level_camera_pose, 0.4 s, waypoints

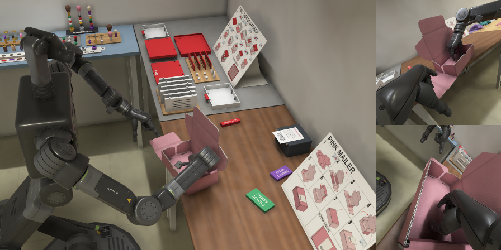R 40 1271 1184, 1 100 1, -25 -1 97, 25, tips 15 20 124, 15 77 125, 6 43 73, -9 40 65, -21 39 59. L -166 1222 1362, 26 89 -37, -95 30 7, 66, tips 15 8 124, 15 -101 125, 6 -44 74, -10 -40 66, -22 -39 60. Base. Camera 2088, 1 65 76, 100 -1 0
R510818546501600501475499597025t500500500i500500500m500500500r500500500l500500500 L459806591526589463405530507066t500500500i500500500m500500500r500500500l500500500 B500500500

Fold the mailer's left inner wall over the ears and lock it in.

R510820545500600500475500597028t500498500 L453811596531580449405524481061t500495501i500504501l500501499
